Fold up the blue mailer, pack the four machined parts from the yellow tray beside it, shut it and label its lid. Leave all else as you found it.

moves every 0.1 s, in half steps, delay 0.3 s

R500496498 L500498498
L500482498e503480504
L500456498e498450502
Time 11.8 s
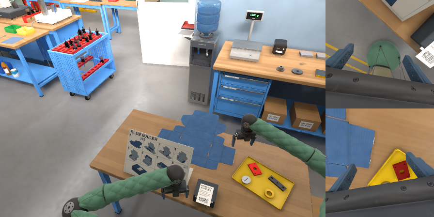C541 R628778470500600500600500505110e715738379 L515776383500600500600500505110e397750354

L500424498e504442507
L502400498
L502390498
L500390498
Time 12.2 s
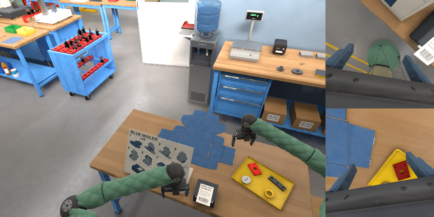C541 R628778470500600500600500505110e715738379 L515770384500600500600500505110e396745354

R500498498 L500404498e512444510
L500428498e504438497
L499454496e501454494
hold
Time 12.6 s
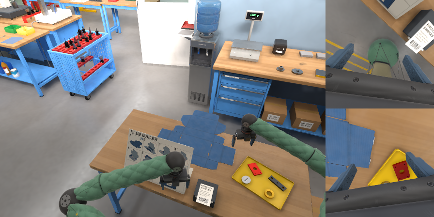C541 R628778470500600500600500505110e715738379 L515749383500600500600500505110e398734357

hold
hold
hold
hold
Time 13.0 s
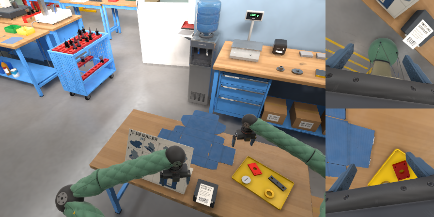C541 R628778470500600500600500505110e715739379 L515741383500600500600500505110e399723356

hold
L501494496
hold
hold
hold
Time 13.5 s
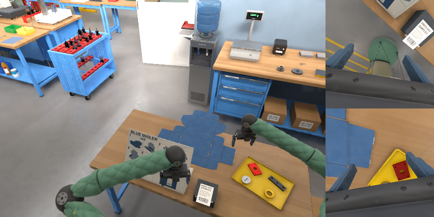C541 R628778470500600500600500505110e715739379 L515741383500600500600500505110e399723356

hold
B501504498
B501509495
B502515491
L495498497 B504522488
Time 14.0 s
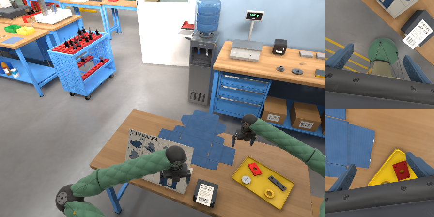C541 R628778470500600500600500505110e715739379 L515741383500600500600500505110e399723356

B505529485
B506535482
B507540479
B508545476
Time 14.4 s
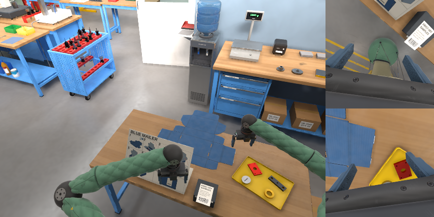C541 R627778469500600500600500502110e712739376 L511741385500600500600500502110e395723360

B508550473
B509555470
B511559468
B512563467
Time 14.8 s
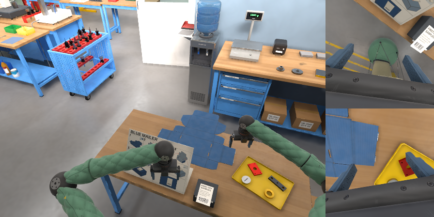C541 R623778467500600500600500495110e702739369 L502741391500600500600500495110e385723373

B511565466
B512567464
B513570462
B513572462
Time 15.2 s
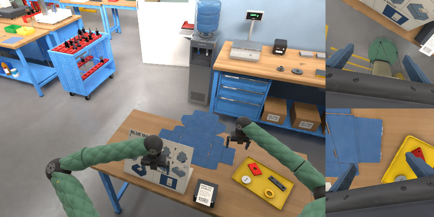C541 R617778465500600500599500486110e687739360 L489741400500600500599500486110e372723392

B513573461
B514572461
B513571462
B513570463
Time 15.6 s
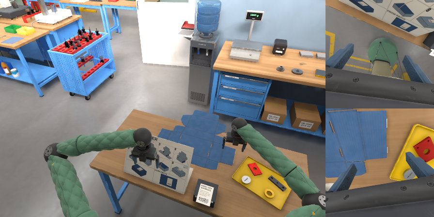C541 R610779462500600500597500475110e669739351 L477741412500600500597500475110e359723417

B513569463
B512565465
B511562467
B511560468
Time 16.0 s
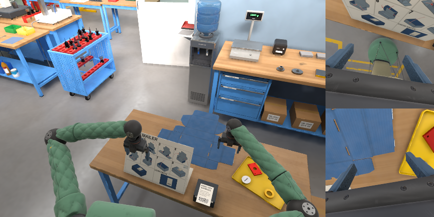C541 R602778461500600500593500464110e648739343 L464741426500600500593500464110e348723444

B510557470
B509552472
B508546475
B507541478
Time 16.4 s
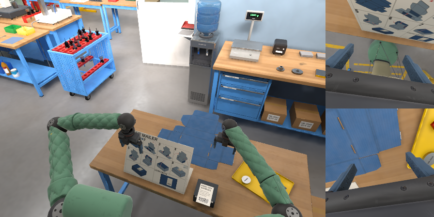C541 R596778460500600500590500456110e630739339 L455741439500600500590500456110e341723468

B506537480
B505531483
B504524487
B503517491
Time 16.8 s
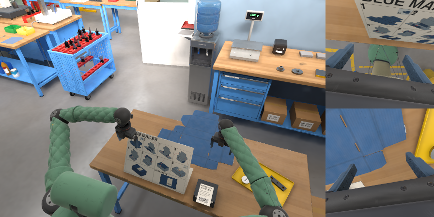C541 R591778460500600500586500449110e616739337 L449741449500600500586500449110e337723487

B502511494
hold
hold
hold
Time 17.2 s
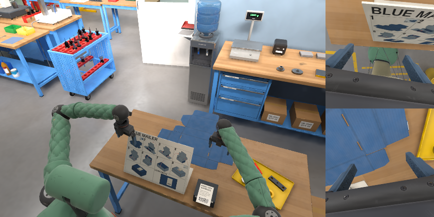C541 R589778460500600500584500446110e608739336 L446741454500600500584500446110e336723498

L509472504498492498500e499472496
L523442514493482497496e509446494
L539412523489472496500
L555402528485464495493
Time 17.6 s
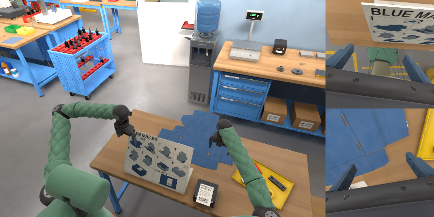C541 R589778460500600500584500446110e607739336 L447741454500600500584500447110e336723499

L574404540483458495500
L588420549483456495497
L599440555485456495500
L606458558484458493500e577482509
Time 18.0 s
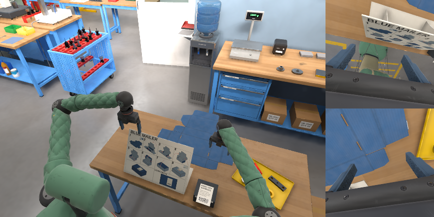C541 R589778460500600500584500446110e607739336 L456723460504600491594493467103e340712498

L613474563484458493500
L613488565484460493495
L615504564487460495500
L613514563486458493497
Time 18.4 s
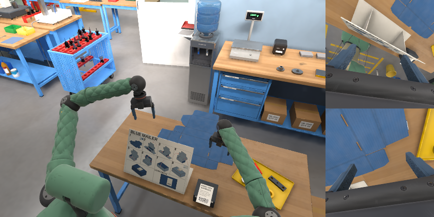C541 R589779460500600500584500446110e608739336 L478711472511597481599488499100e355706499

L606532560484456493500e573524508
L600554559482452493497e563532508
L588578551482450491500e547550511
L572600542484452491497e529562512
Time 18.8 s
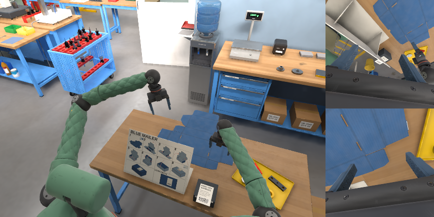C541 R589779460500600500584500446110e608738336 L502713485521594474595487529092e371706501

L552614532484456493500e515572513
L537624523484458493497e500572512
L528628517484460493500
L523628514487460495500
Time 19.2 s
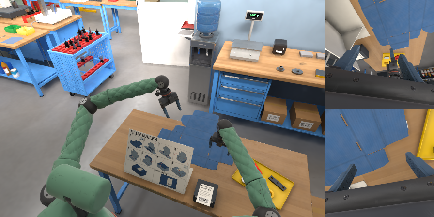C541 R589779460500600500584500446110e608738336 L520730495534590472578489561086e379713502

L521626512487462495500
L520618510487466495497e497570505
L514592509489472494500e498550502
L509566506493480495500e504538501
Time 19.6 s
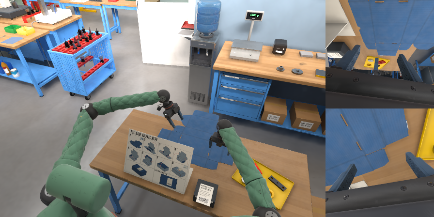C541 R589778460500600500584500446110e608738335 L527756499545585474557495582083e377727505

L503532504498488498500e506530501
Re497498515 Le512518500
L498496498500500500500
hold
